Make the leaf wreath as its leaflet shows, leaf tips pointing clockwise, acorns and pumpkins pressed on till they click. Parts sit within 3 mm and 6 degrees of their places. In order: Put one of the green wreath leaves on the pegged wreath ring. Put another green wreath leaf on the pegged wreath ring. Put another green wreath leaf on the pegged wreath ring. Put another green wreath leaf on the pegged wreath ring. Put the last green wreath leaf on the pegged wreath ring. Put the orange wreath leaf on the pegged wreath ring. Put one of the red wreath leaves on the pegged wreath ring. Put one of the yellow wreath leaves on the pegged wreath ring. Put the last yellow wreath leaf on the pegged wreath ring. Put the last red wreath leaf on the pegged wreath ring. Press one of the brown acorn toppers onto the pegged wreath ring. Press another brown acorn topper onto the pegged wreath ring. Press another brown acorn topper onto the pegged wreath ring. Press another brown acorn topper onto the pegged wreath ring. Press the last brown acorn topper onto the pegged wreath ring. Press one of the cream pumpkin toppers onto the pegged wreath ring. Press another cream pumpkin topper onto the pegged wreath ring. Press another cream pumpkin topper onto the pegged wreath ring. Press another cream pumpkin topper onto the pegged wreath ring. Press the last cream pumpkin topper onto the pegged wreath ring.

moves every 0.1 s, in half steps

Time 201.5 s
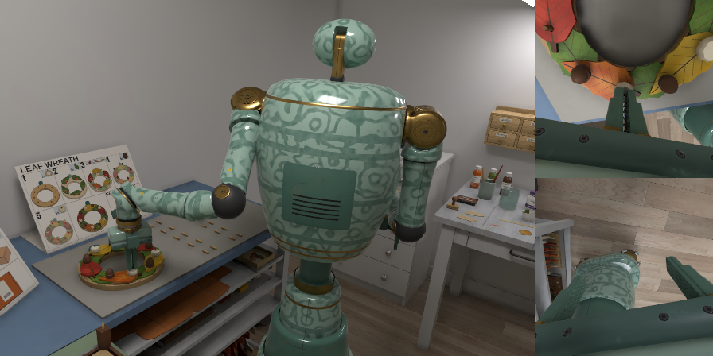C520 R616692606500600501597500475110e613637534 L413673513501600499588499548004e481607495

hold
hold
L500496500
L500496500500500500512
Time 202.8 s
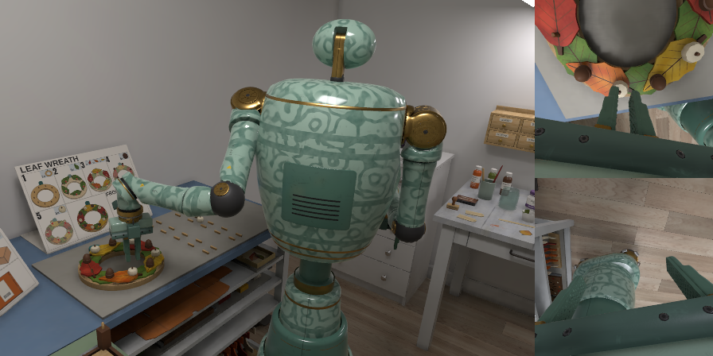C520 R616692606500600501597500475110e613637534 L413666518501600499588500548016e479606494

L498488606e459510517
L503494610e455514524
L507498611e454518528
L511498609e451518532
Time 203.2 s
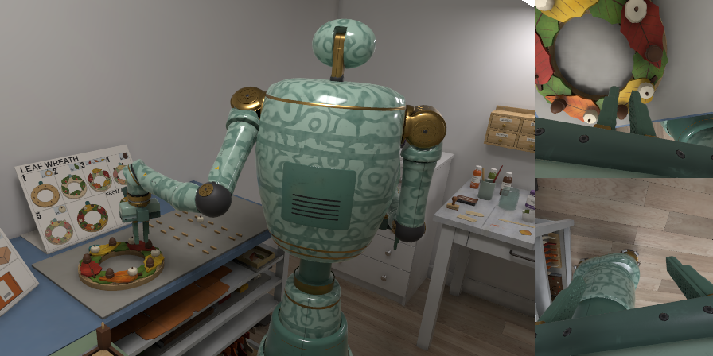C520 R616692606500600501597500475110e613637534 L413664540501600499588500548016e470608498

L515498610e453518536
L518498609e451518542
L522500606e452520546
L526500607e454520549
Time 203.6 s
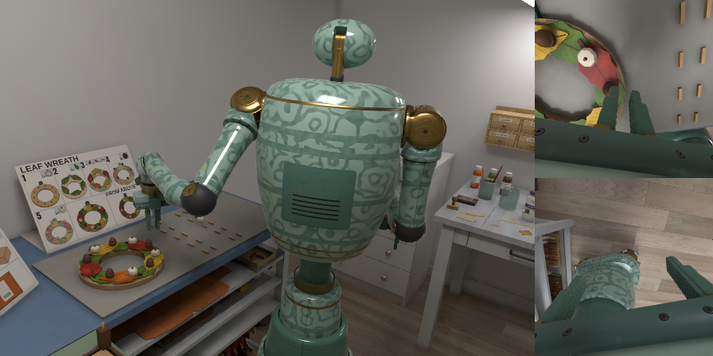C520 R616692606500600501597500475110e613637534 L416664563501600499588500548016e460612507

L533498606e455518553
L537498605e458518558
L540498602e461518563
L545498599e462516567
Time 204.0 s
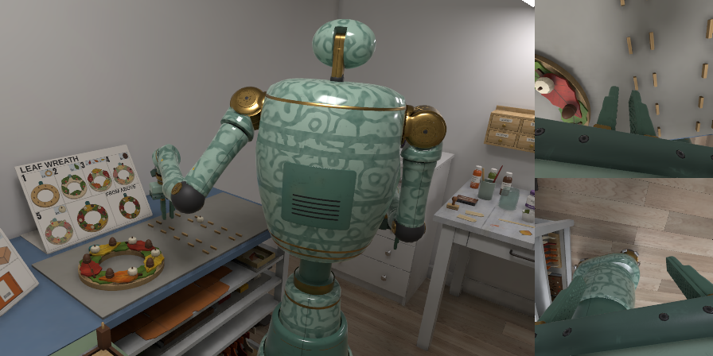C520 R616692606500600501597500475110e613637534 L424664585501600499588500548016e451616519

L549498598e465514570
L551500596e470514575
L554504595e477516579
L557510591e488518579
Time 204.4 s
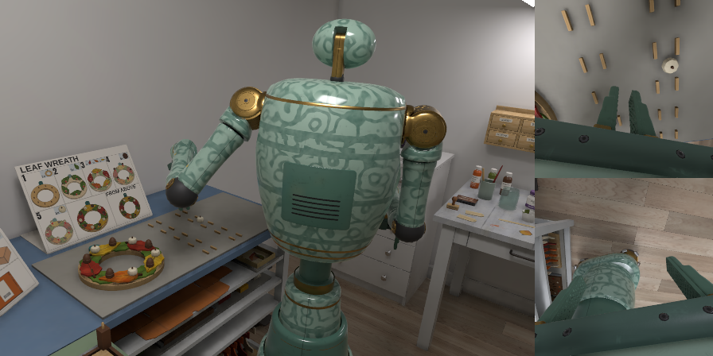C520 R616692606500600501597500475110e613637534 L434665605501600499588500548016e444619535

L555526583e507526574
L550540569
L535548543
L518544521
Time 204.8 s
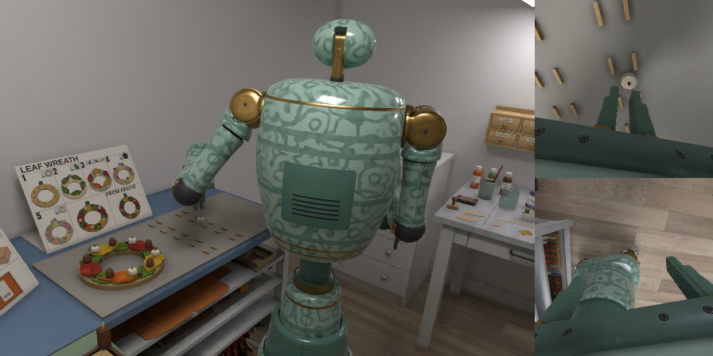C520 R616692606500600501597500475110e613637534 L444672619501600498588500548016e447624548

L507528506
hold
hold
hold
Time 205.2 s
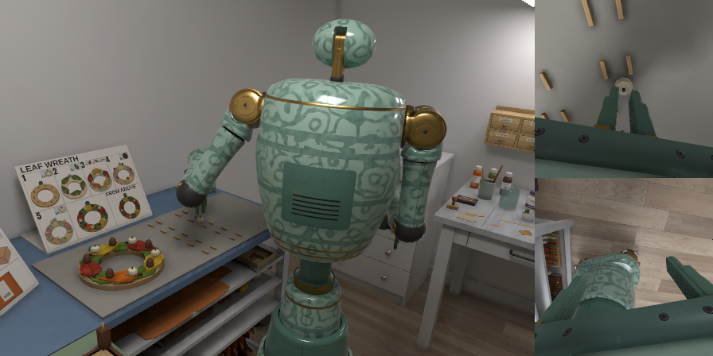C520 R616692606500600501597500475110e613637534 L445676620501600499588500548016e449625549

L498510500
L498520500
L500520500
L500514500
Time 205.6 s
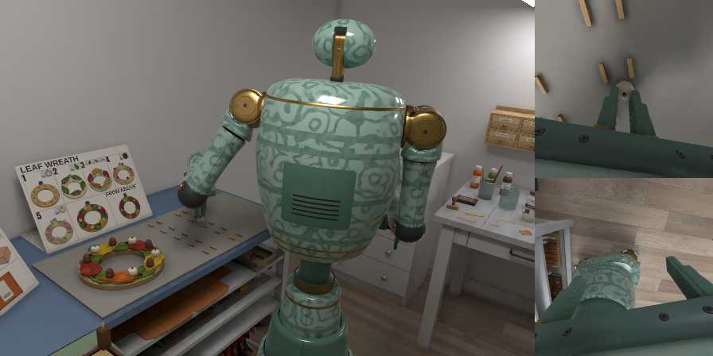C520 R616692606500600501597500475110e613637534 L445679620501600499588499548016e450626549

L500508498
L500504498
hold
hold
